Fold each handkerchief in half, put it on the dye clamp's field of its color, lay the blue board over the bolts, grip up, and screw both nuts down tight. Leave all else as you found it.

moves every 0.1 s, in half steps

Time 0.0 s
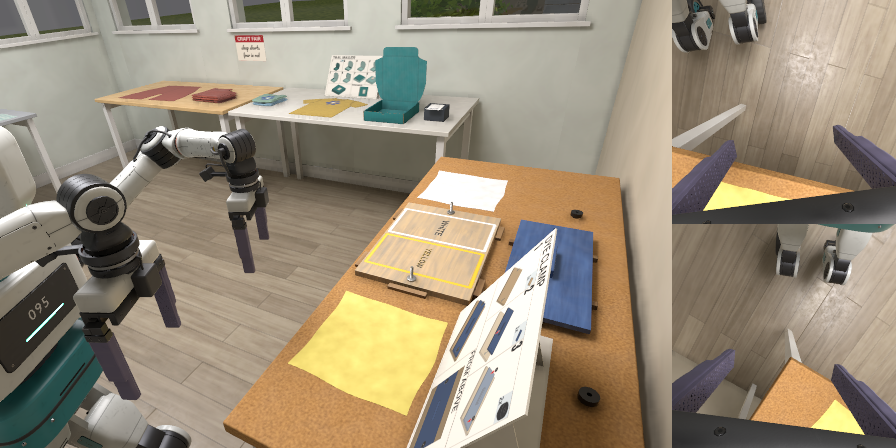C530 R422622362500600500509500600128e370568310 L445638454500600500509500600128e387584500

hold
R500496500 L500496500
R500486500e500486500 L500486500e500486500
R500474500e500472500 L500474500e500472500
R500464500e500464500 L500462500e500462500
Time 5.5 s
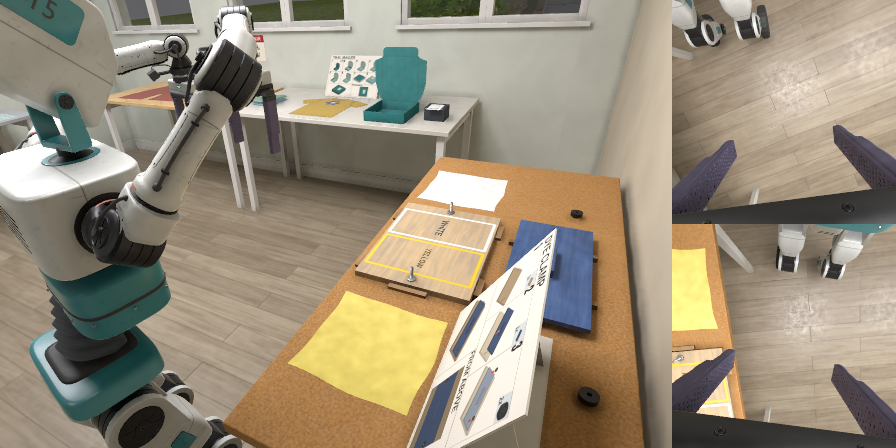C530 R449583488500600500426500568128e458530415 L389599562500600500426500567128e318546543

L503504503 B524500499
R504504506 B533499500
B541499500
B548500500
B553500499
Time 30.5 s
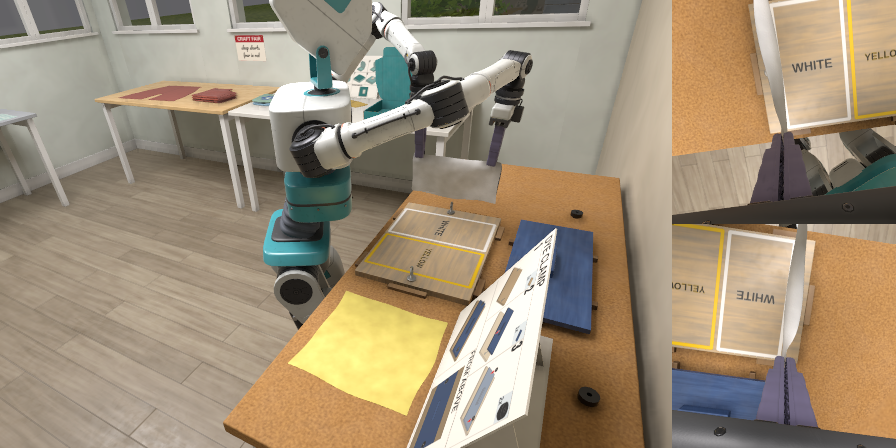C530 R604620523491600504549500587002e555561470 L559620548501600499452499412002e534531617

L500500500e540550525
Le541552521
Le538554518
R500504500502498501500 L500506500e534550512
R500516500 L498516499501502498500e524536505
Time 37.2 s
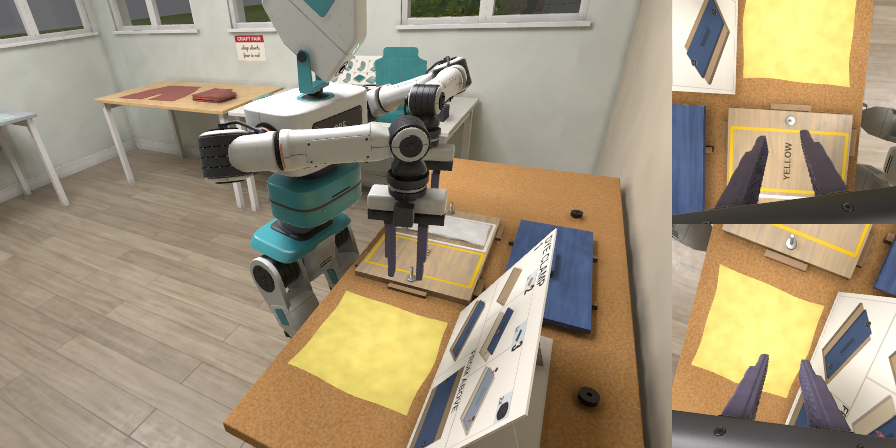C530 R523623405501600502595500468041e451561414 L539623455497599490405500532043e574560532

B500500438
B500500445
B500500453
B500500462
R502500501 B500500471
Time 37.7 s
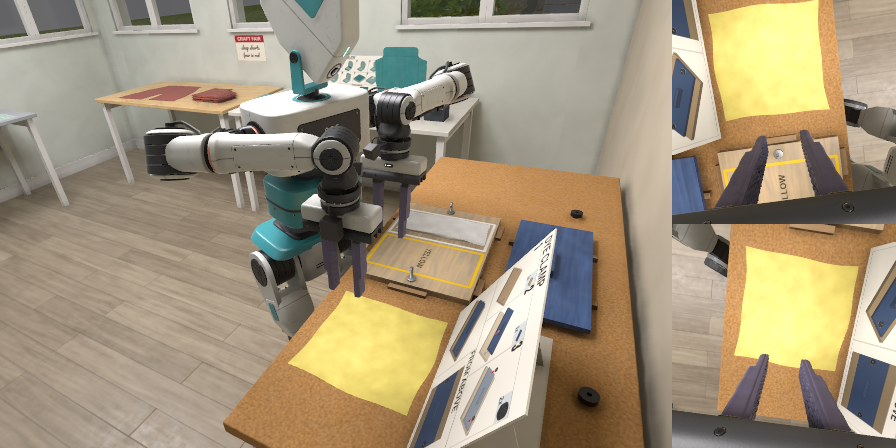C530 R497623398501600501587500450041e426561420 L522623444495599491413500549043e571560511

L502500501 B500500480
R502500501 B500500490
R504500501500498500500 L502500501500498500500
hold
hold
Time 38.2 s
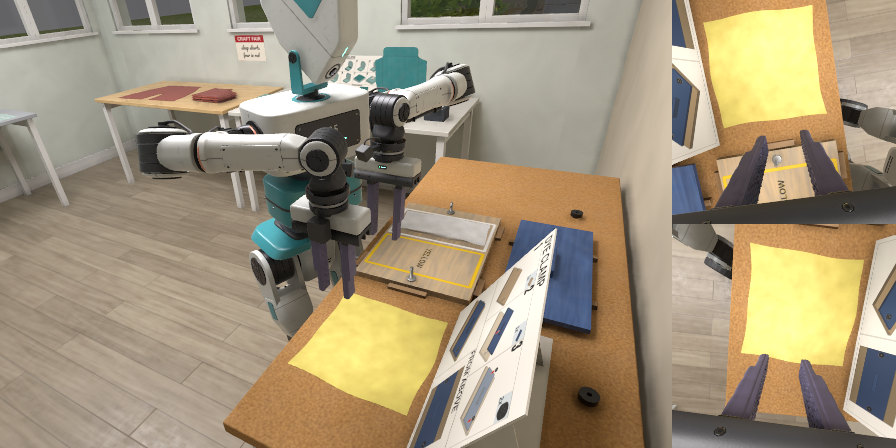C530 R494623398501600501586500449041e422561422 L520623443495599491413500550043e570559508

R498500499
hold
hold
R500502500 L500502500
R501514496 L501514496
R501534492 L501534492
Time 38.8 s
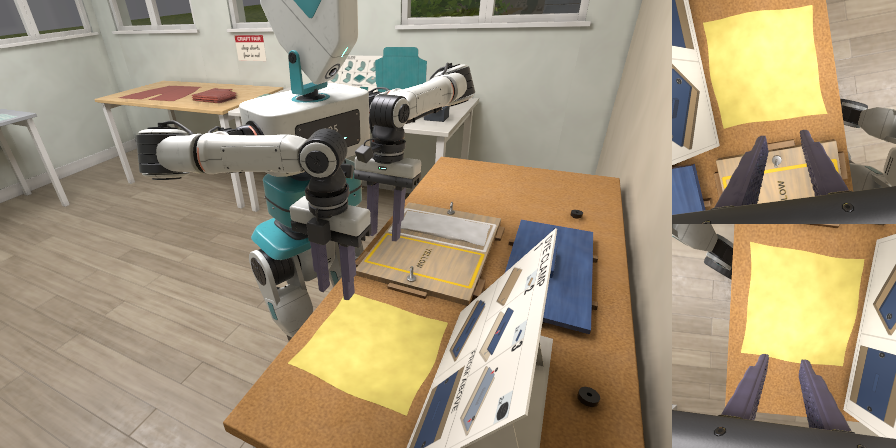C530 R493624397501600501586500449041e422561422 L520624442495599491413500550043e570560508

R503562486 L503562486
R506586481 L505584483
R505598476500498500500 L504596480
R507602477 L503602477
R507602477e519540490 L503604477
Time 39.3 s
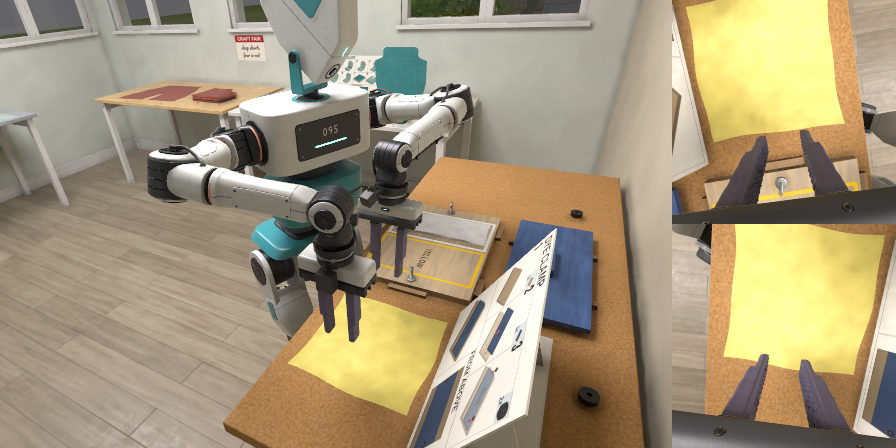C530 R495648392501600502586500450041e425572419 L521647437495600492414500550043e569572503

R505600478e518540492 L504600480
R505588483e517538494 L504588484
R503572488498498499500e517528496 L503570488
R500544494e510520497 L502544494
R501522498e503512499 L501522498
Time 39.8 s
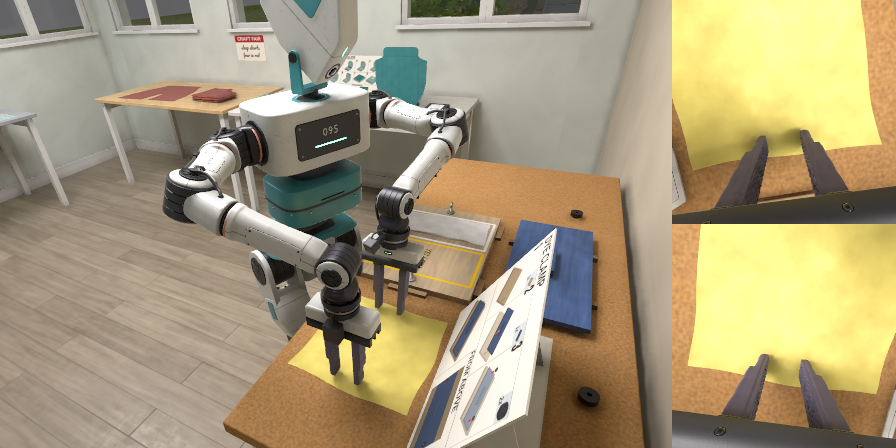C530 R496669388500600502587500451041e430581417 L522669433495600492413500550043e566584500

L500508500
R500502500
L500500500500498500497
hold
hold
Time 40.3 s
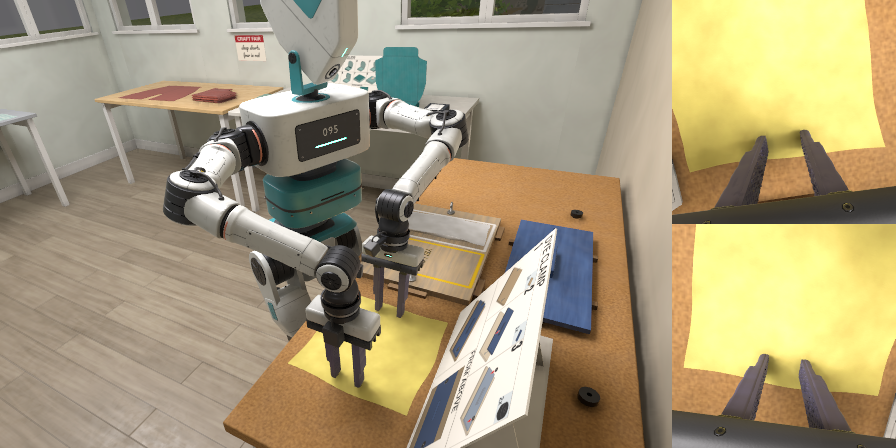C530 R496670388501600501587500451041e430581417 L522670433495599491413500549043e566585499

L500500500500500500496
L500500500500500500490
L500500500500500500503
hold
hold
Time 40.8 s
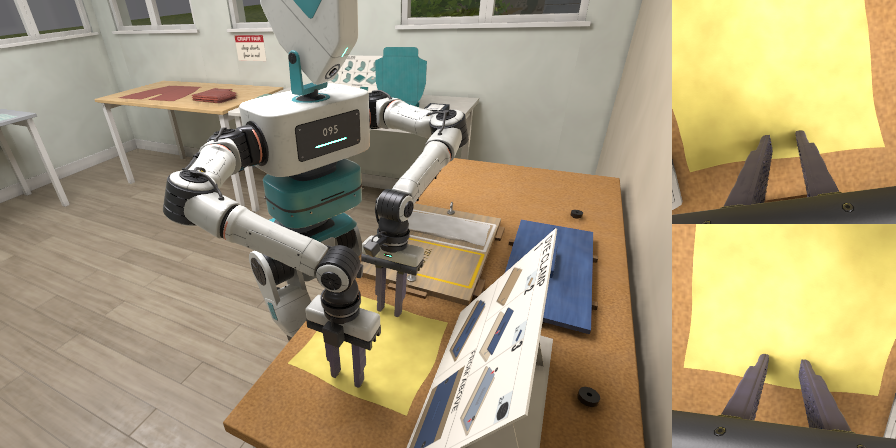C530 R496670388501600501587500451041e430581417 L522670433495599491413500549033e566585499

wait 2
L500502500
R500502500 L500506500
R500504500 L500508500
L500510500
R500504500502500501490 L500510500500500500490
R500506500502500501490 L500508500500500500490
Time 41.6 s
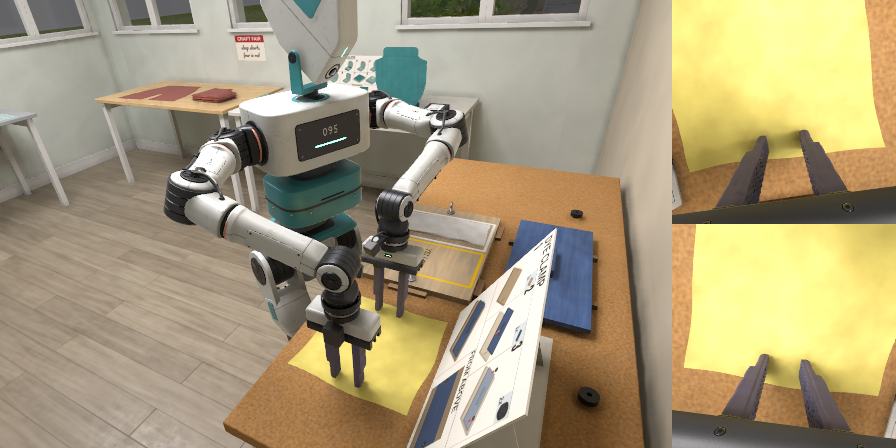C530 R496670388501600501587500451041e430581417 L522670433495599491413500549042e566585499

R500506500500500500490 L500508500500500500490
L500508500500500500490
R500506500500500500490 L501508498500500500490
R500504500500500500490 L501508498500500500490
R500504500503500499490 L500508500500502500490
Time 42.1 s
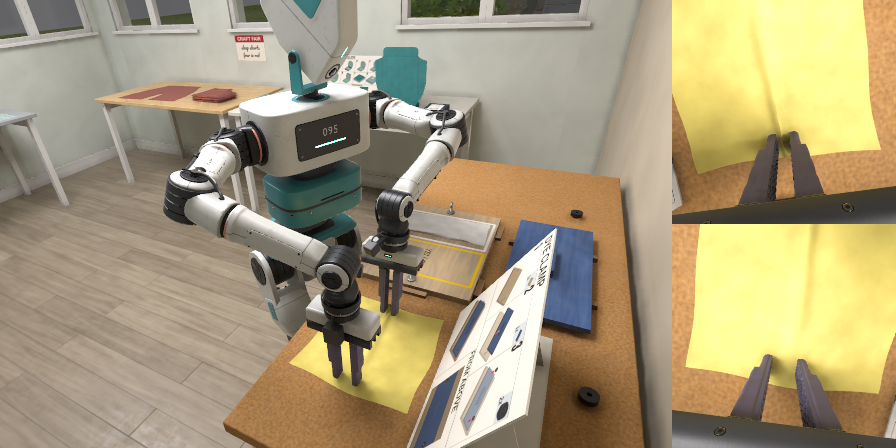C530 R496670388501600501587500451031e430581417 L522670433495599491413500549015e566585499

R500504500503500499490 L500508500500502500492
L500508500500500500492
R501504498500500500490
R501506498500500500490
R500504500500500500490
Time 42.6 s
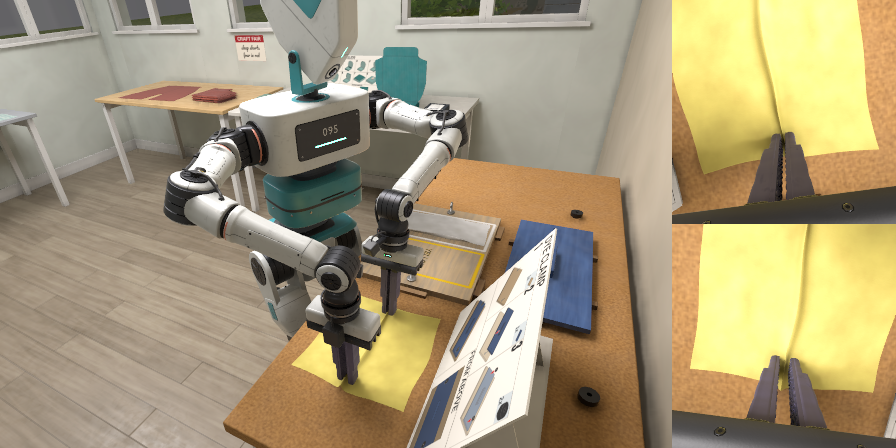C530 R496670388501600501587500451012e430581417 L522670433495599491413500550005e566585499

R500504500500500500494
R500506500500500500494
hold
R498504499
hold
R498506499
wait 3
L502510501
hold
hold
L501508503
hold
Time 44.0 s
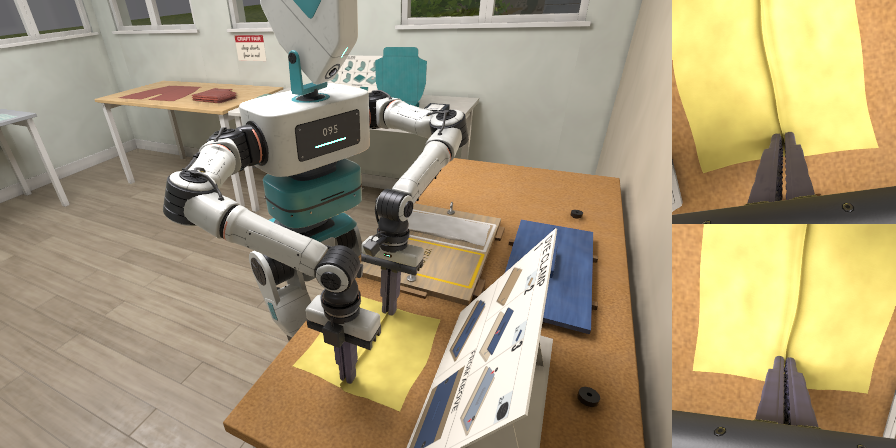C530 R496670388502600501587499451003e430581417 L522670433495599490413500550005e567585500

hold
L502510501
hold
hold
L502508501
hold
hold
hold
L502510501
hold
hold
L502508501
hold
hold
hold
L502510501
hold
hold
R498508499 L502508501
hold
R498506499
L502510501
hold
hold
hold
L502508501
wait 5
R498490499501500503500 L501494503
R498472499 L501476503
R501440498 L500442500500500500495
R501416498 L500416500
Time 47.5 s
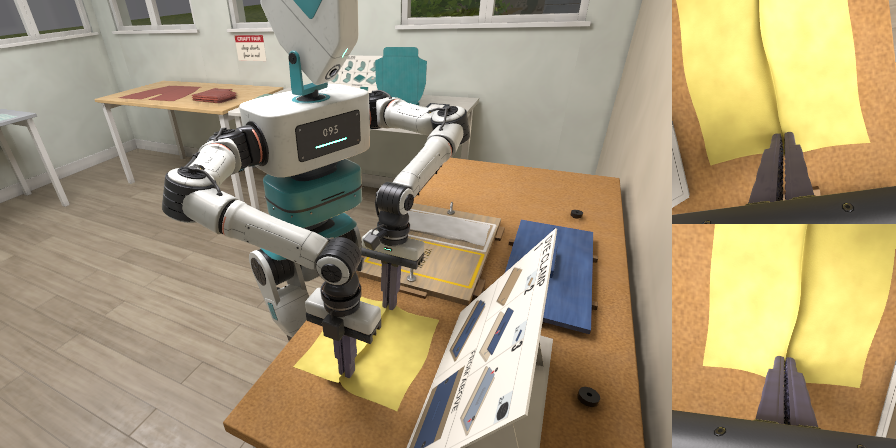C530 R496664388501600502587500451002e429578417 L522664433495599491413500550004e567582500

R500404500 L500404500
R500400500 L502402501
R502400501 L502400501
R502402505499504502500e504454510 L504400501502502501500
R501406520499514502500e499452513 L517406507502512501500
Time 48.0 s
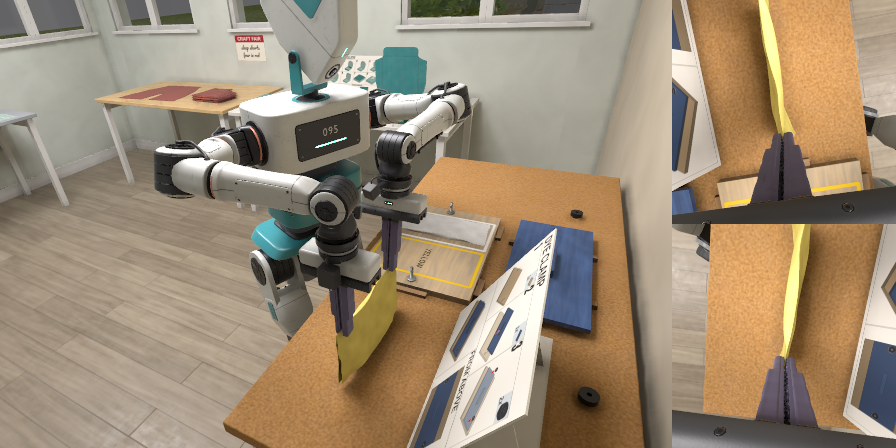C530 R496636388500600501586500450002e428567420 L522636434495599491414500550002e567568503

R500416537500522500500e490458513 L533418513500522500500
R501440552502530501500 L545440518500530500500
R501462561502534501500 L550462520501534498500
R503480562500536500500 L551480518502536501500
R504488564500536500500 L549490518502536501500
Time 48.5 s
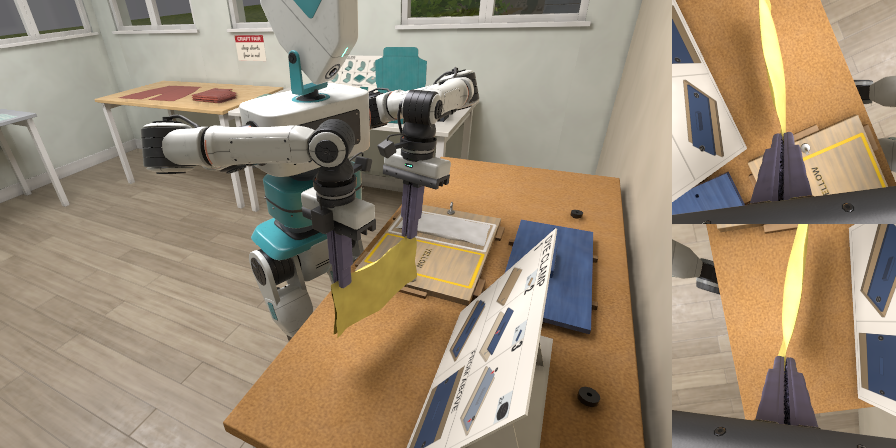C530 R496621402501600501568500427002e424559423 L534621438492599493431500573002e574563509

R505494567502536501500 L547496517500536500500
R507498568502536501500 L544498513501536498500
R510500571500536500500 L542500513501536498500
R512500572500536500500e504476510 L540500512500536500500
R514500572502536501500 L539500511500536500500
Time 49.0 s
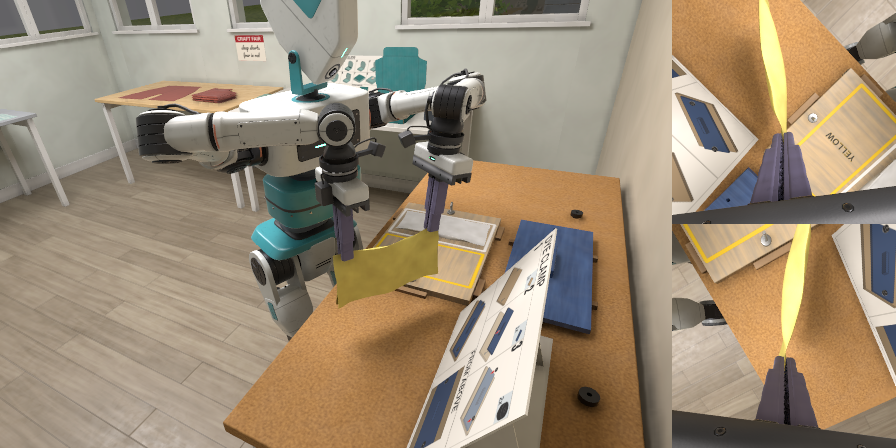C530 R499620422501600500539500408002e423554425 L546620442490599496461500592002e580566514

R516500573503538499500 L537500510500536500500
R518500572501536498500 L535502510501536498500
R520500573500536500500 L533500509501536498500
R522500574502536501500 L529500507500536500500
R524500574502536501500e537468519 L527502509500536500500
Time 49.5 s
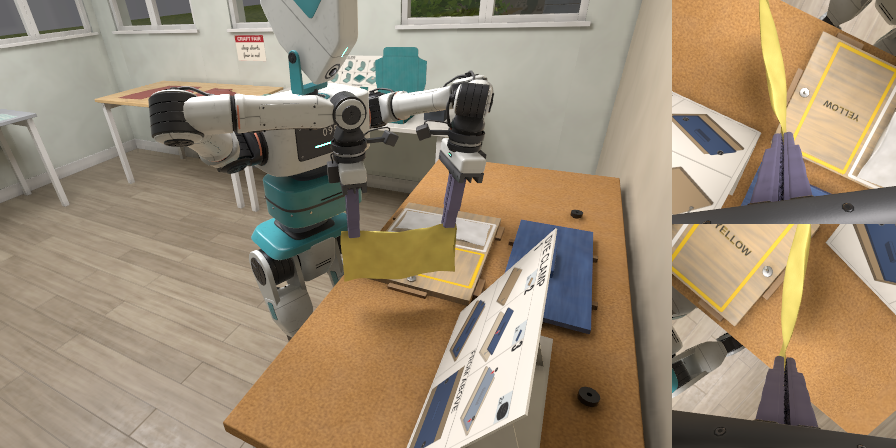C530 R504620442501600500505500400002e430547428 L556620445489599500495500600002e583568516

R528500576500536500500e542466523 L525502508500536500500
R530500575501536498500e545468527 L524500510500536500500
R533500574501536498500 L522500509500536500500
R534500572500538500500 L518498509500536500500
R534500570500536500500 L515500510500534500500
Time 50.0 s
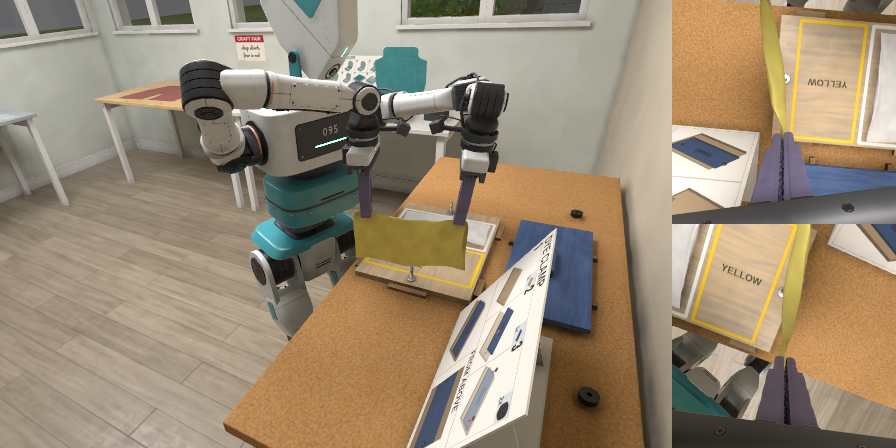C530 R512620463500600499470499405002e444538436 L562620448490599503530500596002e584569517

R535500564501532498500 L511500509500532500500
R526500547503524499500 L508500507501524498500
R517500528503514499500 L505500504501516498500
R507500514500506500500
R503500503500502500500 L500500500
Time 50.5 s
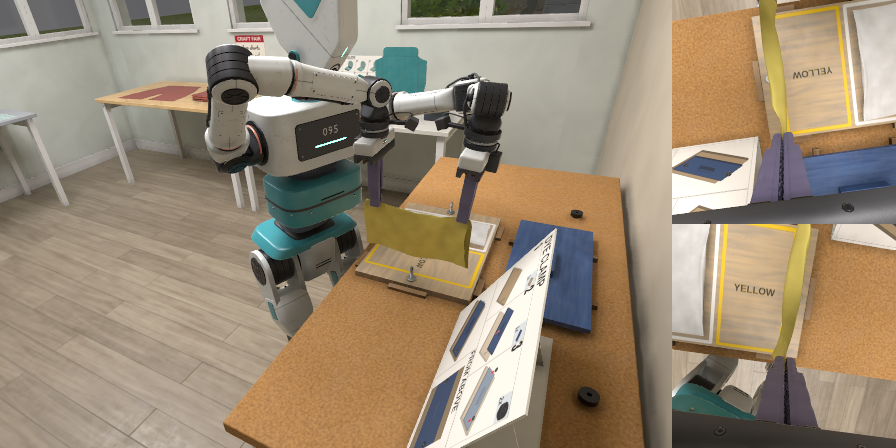C530 R519620474500600499452499412002e453534443 L564620449491599506548499588002e584569518

R500500500
hold
hold
hold
hold
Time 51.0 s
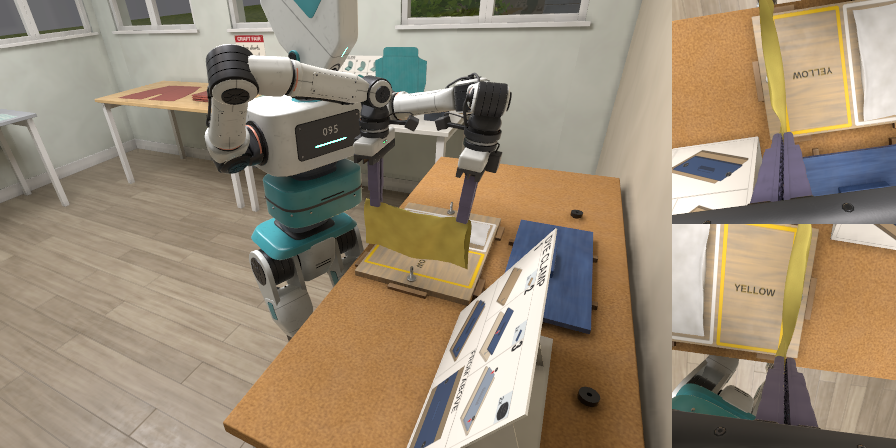C530 R519620474501600499452500412002e453534443 L564620449491599506548499588002e584569518

hold
hold
hold
hold
hold
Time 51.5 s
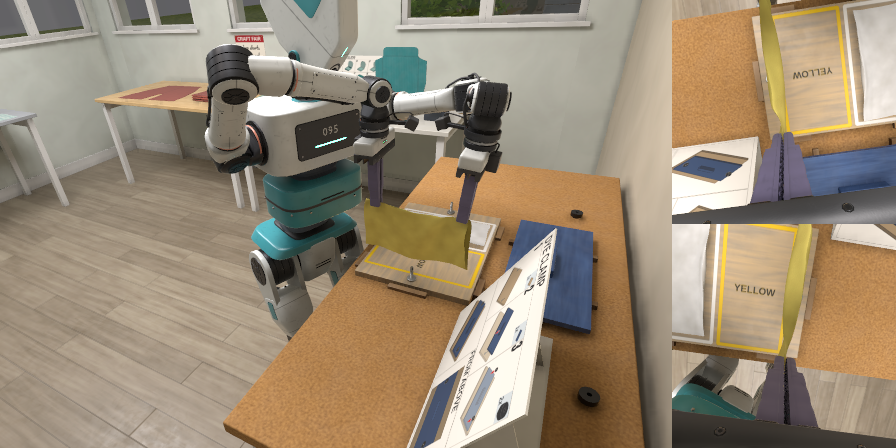C530 R519620474501600499452500412002e453534443 L564620449491599506548499588002e584569518

hold
hold
hold
hold
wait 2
Re500508494
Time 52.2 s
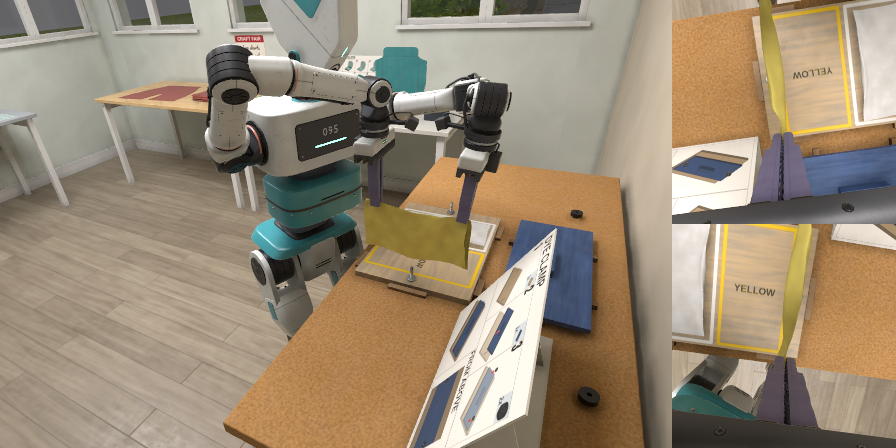C530 R519620474501600499452500412002e453534443 L564620449491599506548499588002e584569518

Re506530474
Re509548461
Re512554460
Re514556465
Re517558468
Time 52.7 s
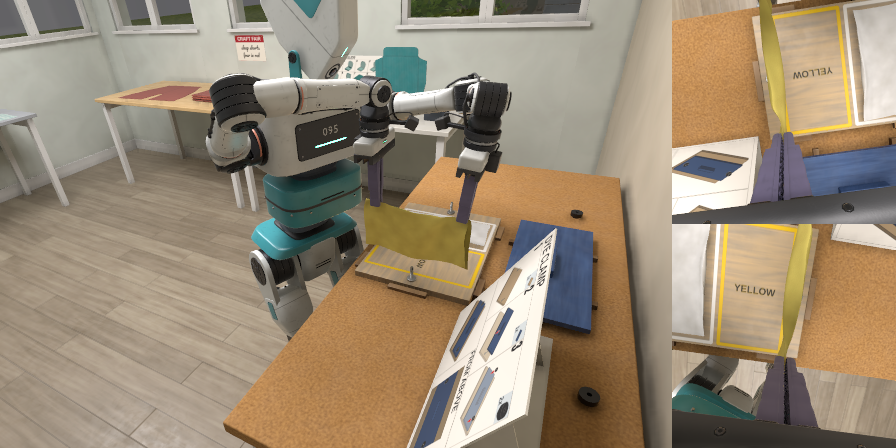C530 R519620474501600500452500412002e455546434 L564620449491599505548499588002e584569518

Re518562471
R500506500e515552478 L500506500
R499518502499500497500e507532488 L502516501499502502500
R499534504 L503532503
R500556506e510534491 L502554505
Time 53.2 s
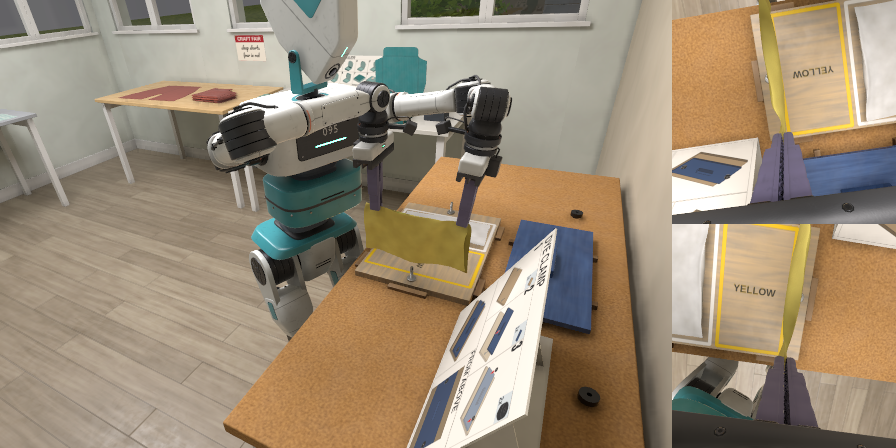C530 R518624475502600499452500412002e458558428 L565624450490599505548500587002e586571518

R504568512e520542493 L504568510
R512570524 L511570522
R520564536 L518564535e531522541
R524558546 L524558546e533522546
R527554550 L527554552
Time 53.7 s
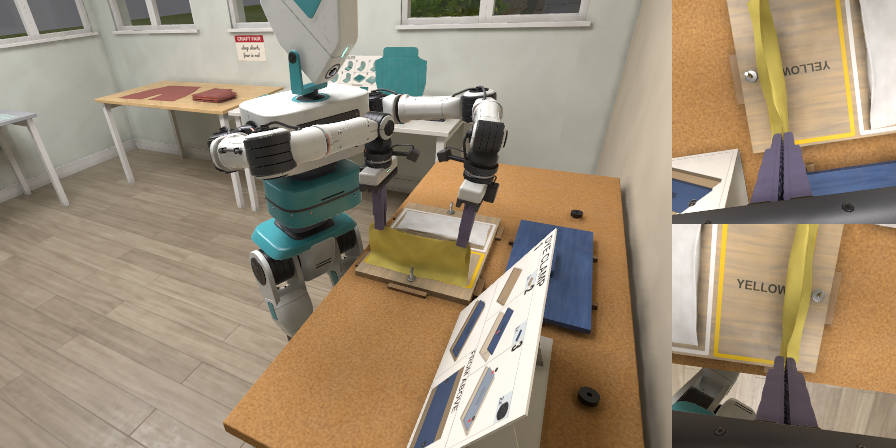C530 R522642482501600499452500412002e468567430 L568642457491599505548500588002e593579526

R528554552 L528552552
R528554552 L529554551500500500500
R529552551 L527554550
R527550550 L527552550
R526550549 L527550550
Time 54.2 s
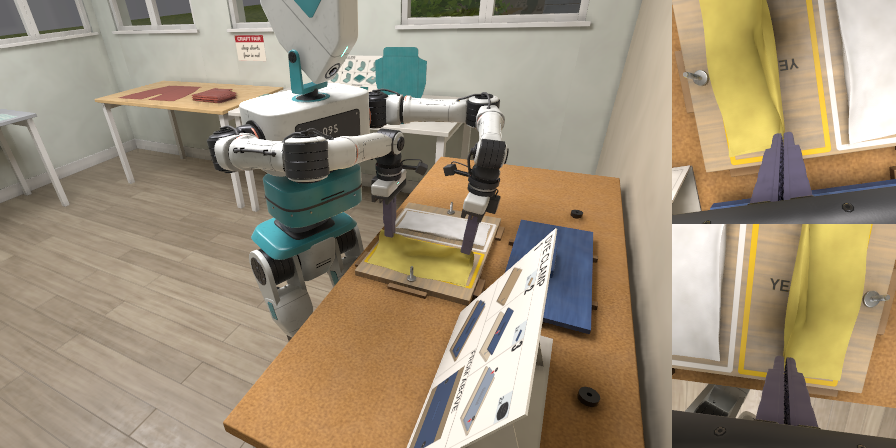C530 R530657497501600499452500412002e483575440 L576657471490599505548500588002e600587541

R524542542 L522542541
R517530528 L514530529
R509518516501500498520 L509518516500500500520
hold
L502500501
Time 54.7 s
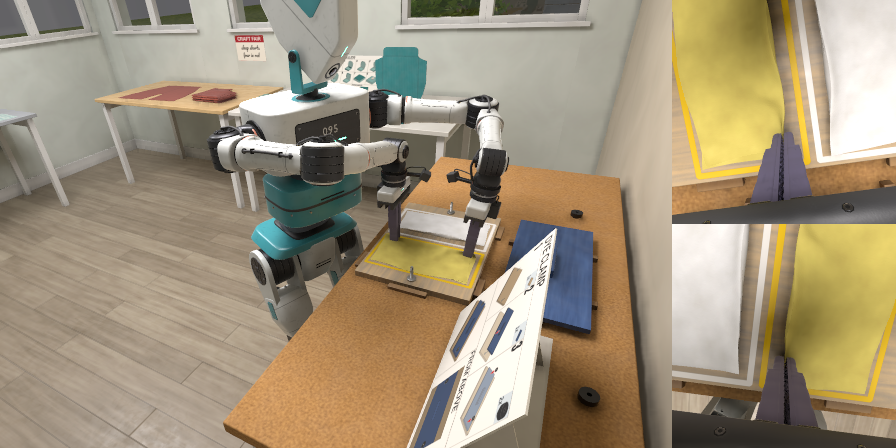C530 R534665504502600499452500412002e489579446 L580664478490599504548501588002e602590548

hold
L500500500
hold
hold
L500500500
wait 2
R500482500 L500482500
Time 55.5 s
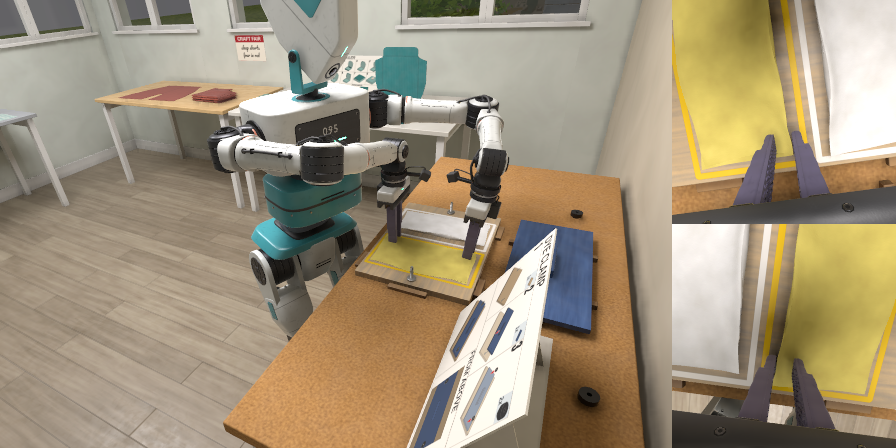C530 R534665504502600499452500412022e489579446 L580665478490599505548501588022e602590548

R500458500 L500458500
R500430500 L500428500
R500410496499498502500 L503410499500498500503
R499416482499486502500 L511418494500486500500e497458497
R498434467500474500504 L520438489501474503505
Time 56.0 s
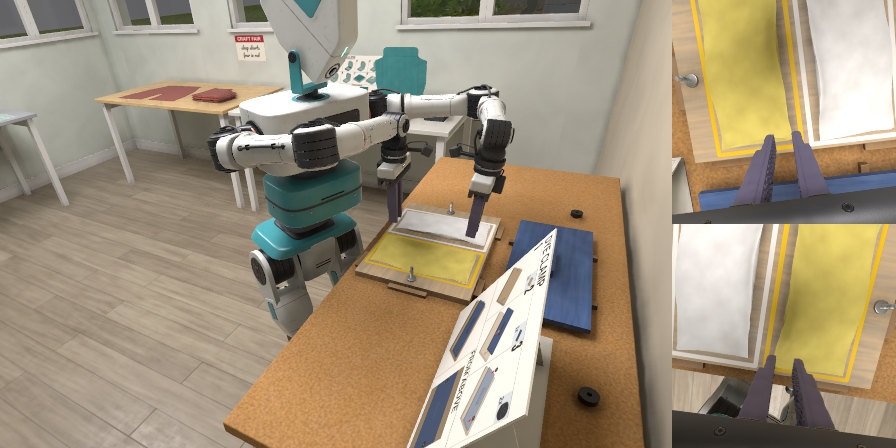C530 R534646502502600499456500410022e486570444 L581646478490599504544501590022e602582549

R496456457502468501500 L526458484501468503500
R496472455499466502506 L528474483501464503507
R496482455499464502500 L528484483499464502500
R497484454499464502508 L528488483499464502510
R495486453499464502500 L529488481499464502500
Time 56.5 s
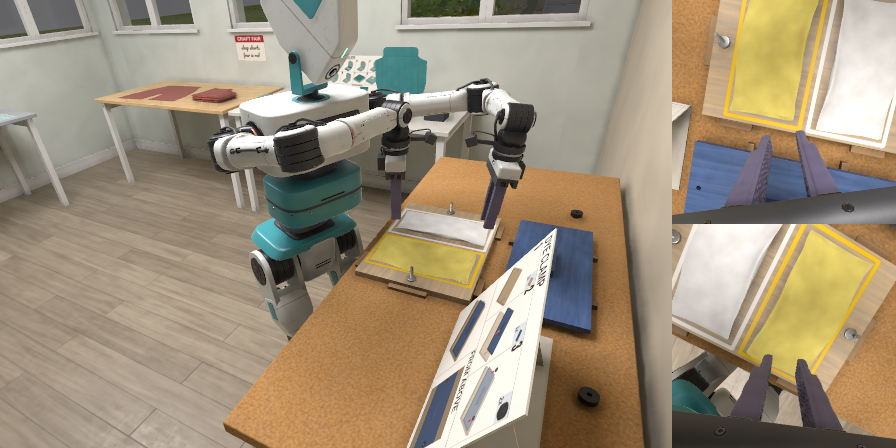C530 R533637490502600500488500401031e478569437 L589638474487599500512502599032e602579548

R495488453500464500500 L529490481499464502500
R497490454500464500500 L530492484499464502500
R495488453499464502504 L530492484499466502505
R497488454499464502500 L530490484497466501500
R497488454500464500503 L528490483497464501500
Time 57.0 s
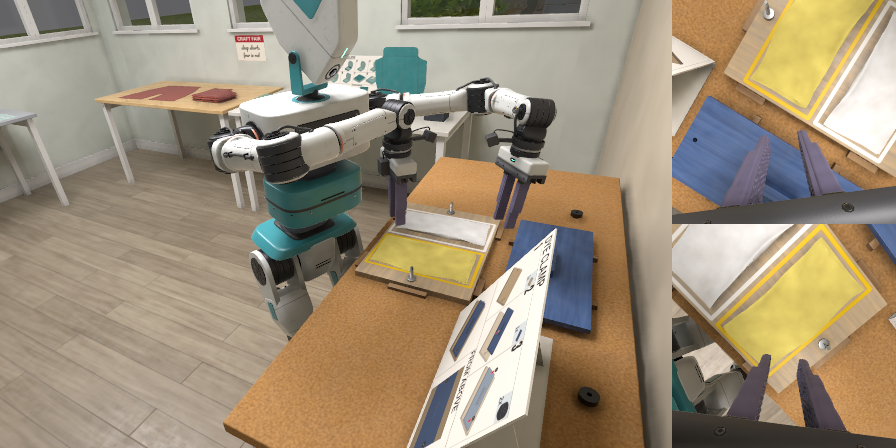C530 R532634477501600500523500403035e471571431 L597635469485599494478502597037e601578547

R495488453500466500500 L530492484499464502500
R495488455499466502500 L530492484499464502505
R496488455497464501500 L530492484499464502500
R497488454498464499504 L531492482499464502500
R495488453500464500500 L529490481499464502500
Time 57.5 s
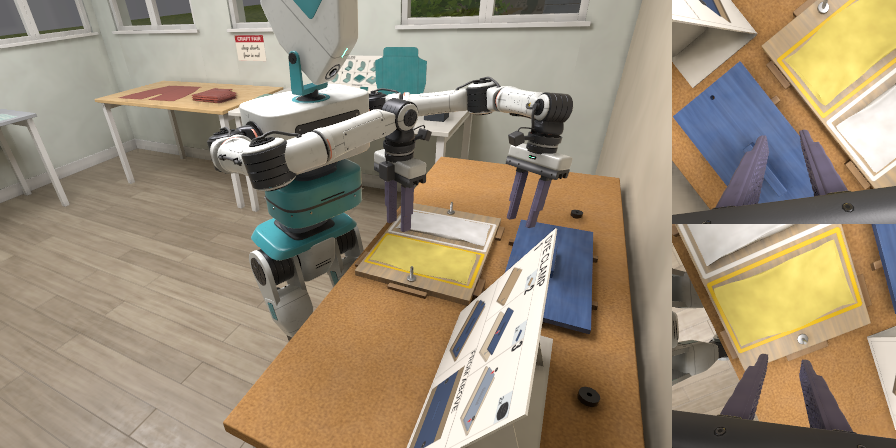C530 R531630464501600500555500416042e465572427 L605633464486598489445502584042e600577545

R495488453499464502503 L528490483499464502505
R497488454499464502500 L530492484499466502500
R497488454500464500500 L532492485499466502500
R496488455500464500500 L530492484499464502500
R496490457499468502503 L528492483499466502503
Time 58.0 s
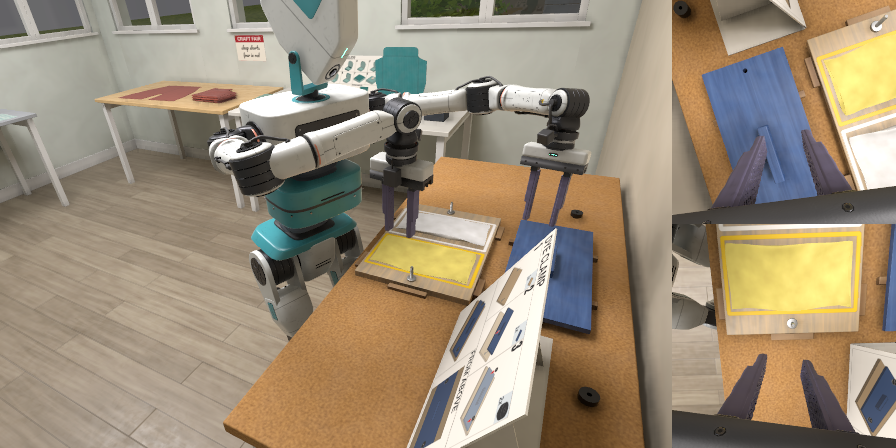C530 R530627452500600501578500437045e460572425 L613631460488598485422500563047e599576541

R496492466499474502500 L522492487500474500500
R498494478500482500500 L516494493498484499500
R500498489 L508498497498492499500
hold
R500500500
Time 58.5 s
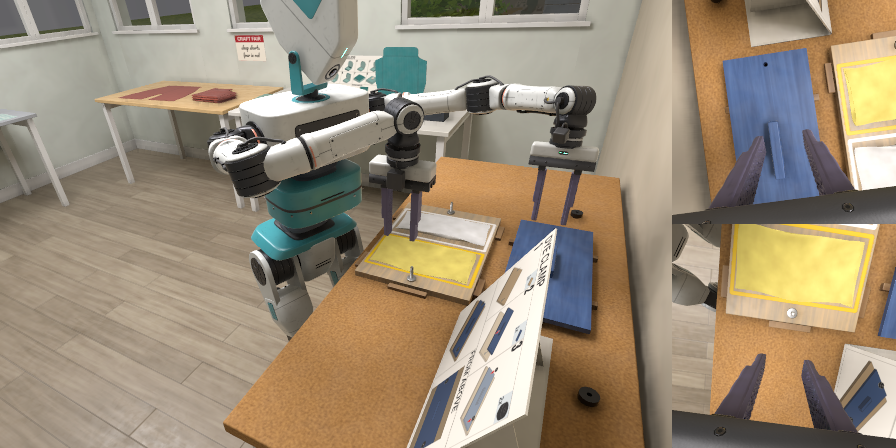C530 R529626445499600500588501452048e459573424 L617629458490598482412500548050e598576539

hold
L500502500
L504512501
L510526506
L520548510e506512507
L525568512500500500497
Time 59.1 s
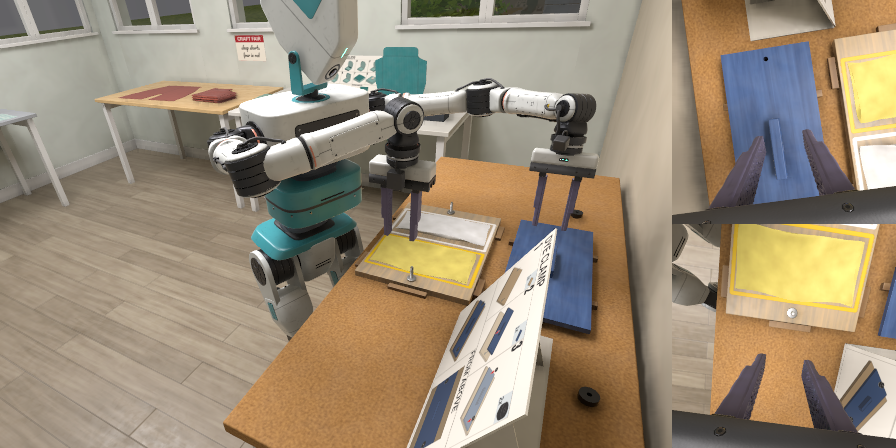C530 R529625445500600500588501452048e459572424 L620635459490598482412500548050e599578541

L528576516
L530578516
L525572512
L516564509
L507554503
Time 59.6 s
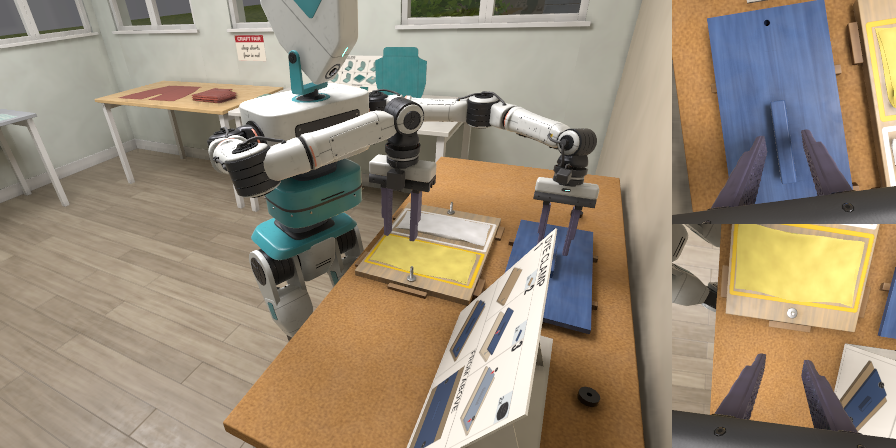C530 R529625445499600500588501452048e459572424 L626656462490598482412500548047e600587542

L504542501
L500528500
L500516500
L500508500
hold
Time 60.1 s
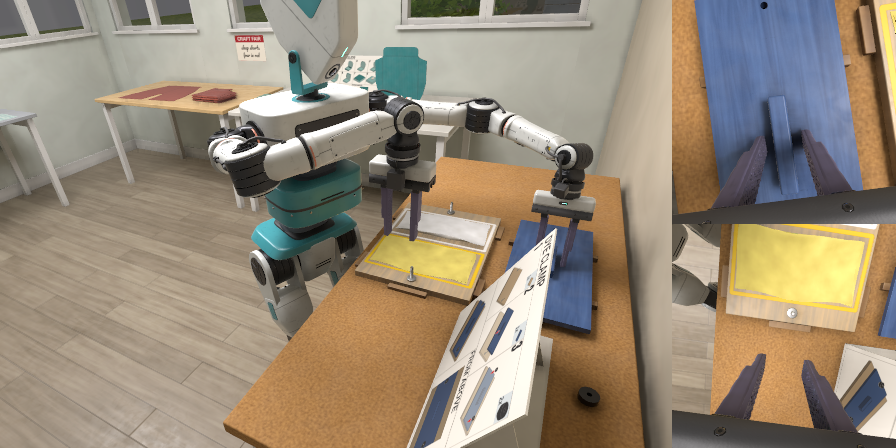C530 R529625445499600500588501452048e459572424 L627663463490598482412500548047e600590542

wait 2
L498500499500500500460
L500500500500500500460
L500500500500500500460
hold
L500500500500500500467
hold
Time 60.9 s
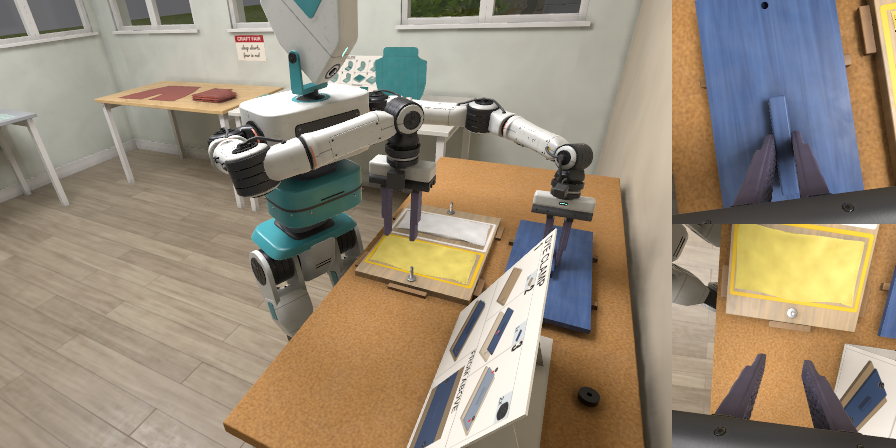C530 R529625445499600500588501452048e459572424 L627663462491598482412500548022e600590542

L500494500
L500484500
L491468505
L476450512
L454448524
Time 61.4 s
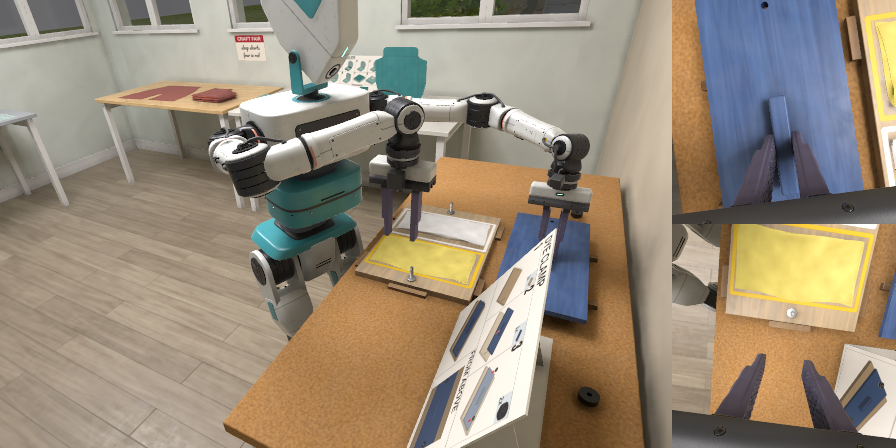C530 R529625445499600500588501452048e459572424 L623656464491598482412501547022e601587545

L431462537499502502500
L417478546
L411484550
L411484550
L412486548
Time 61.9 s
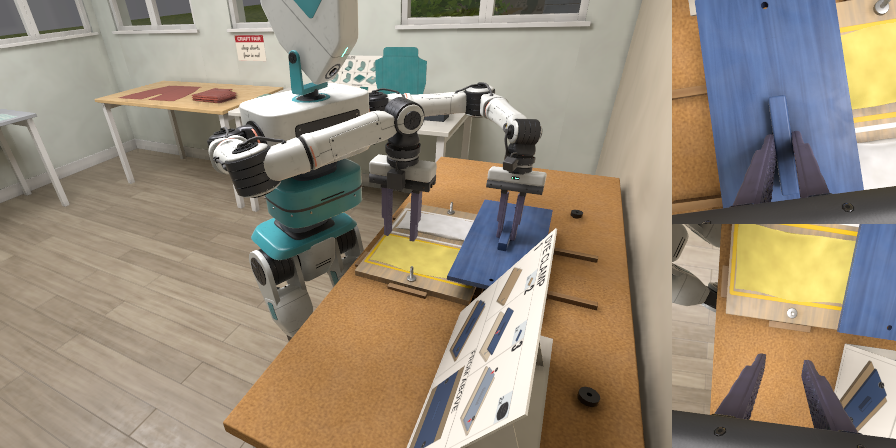C530 R529625445499600501588501452048e459573424 L600651477491598482412501548022e604585564

L410488548e499488545
L409492550
L411494550
L412498548
L412498547
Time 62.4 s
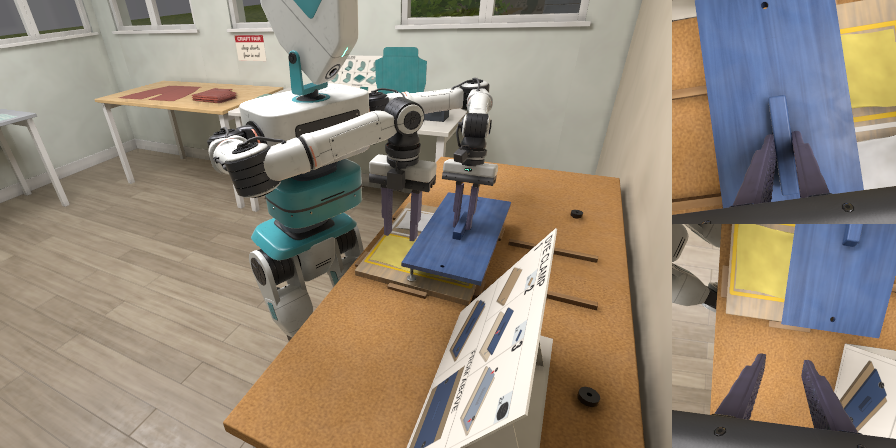C530 R529625445499600500588501452048e459573424 L575650491491598482412501548022e604583575

L415500546
L429500538
L451498526
L472498515
hold
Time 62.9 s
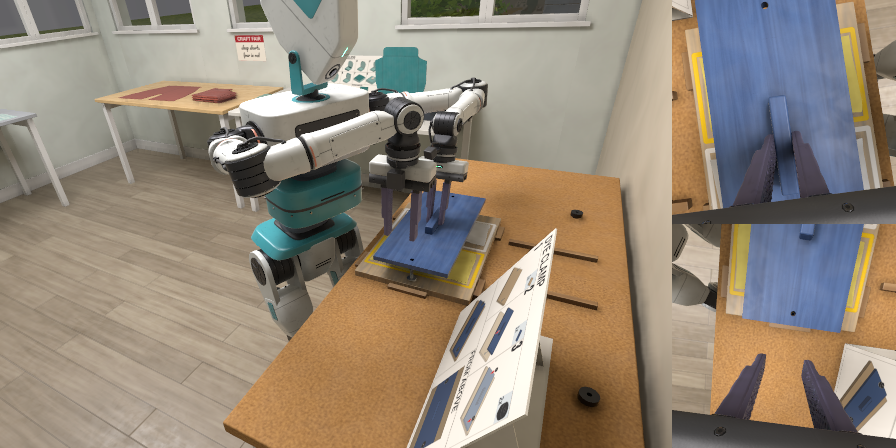C530 R529625445499600500588501452048e459573424 L561650499490598482412500548022e603584577

hold
hold
L500500500
L499504497
L499506497500498500500
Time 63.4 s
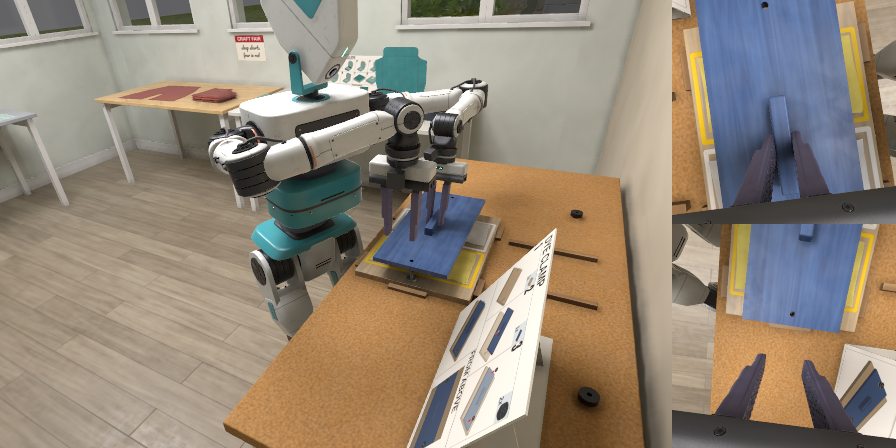C530 R529625445499600500588501452048e459573424 L561651499490598482412500548022e603584577

L501508498
L500508500
L500508500
L498508499
L498508499e499496493
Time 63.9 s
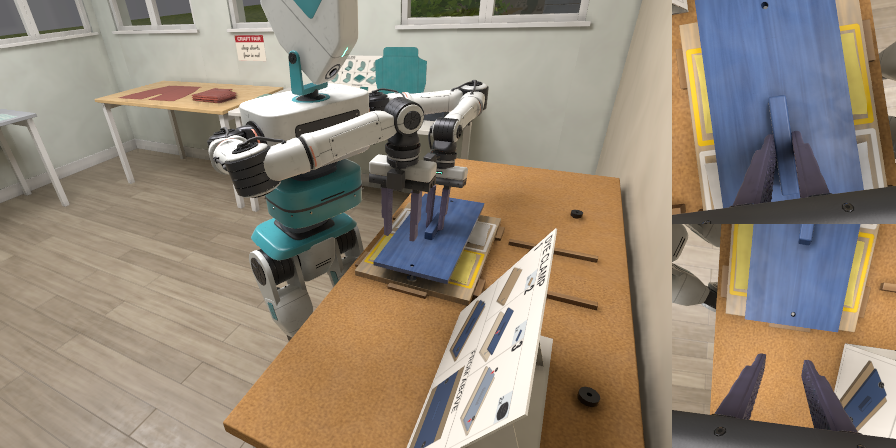C530 R529625445499600500588501452048e459573424 L561655498490598482412500548022e603585576

L499508502
L502508501
L499508502
L500506500
L500508500
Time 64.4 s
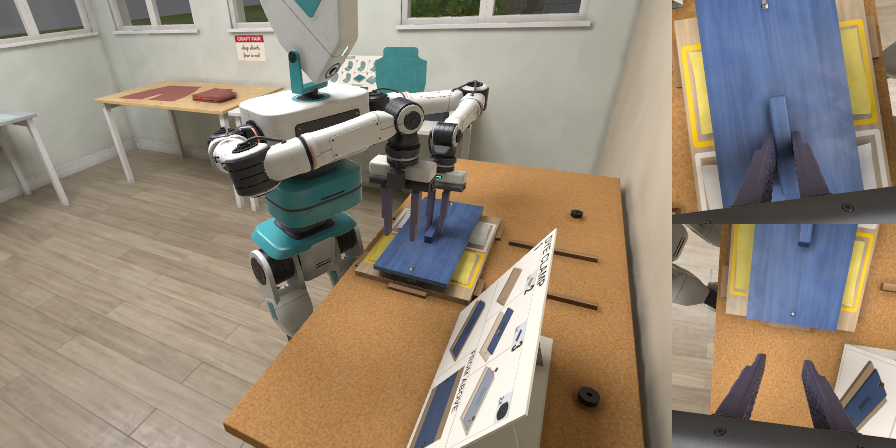C530 R529626445499600500588501452048e459572424 L561657498490598482412500548022e603586576

L500508500
L499508502
L500508500
L500508500
L500510500
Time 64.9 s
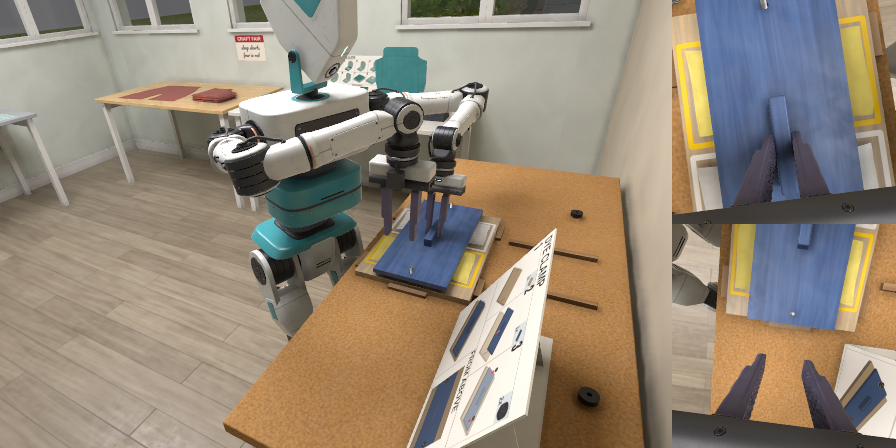C530 R529625445500600500588501452048e459572424 L561660498490598482412499548022e603587576

L502508501501500498500
L500502500
hold
hold
L500498500
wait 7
L500500500500500500524
hold
hold
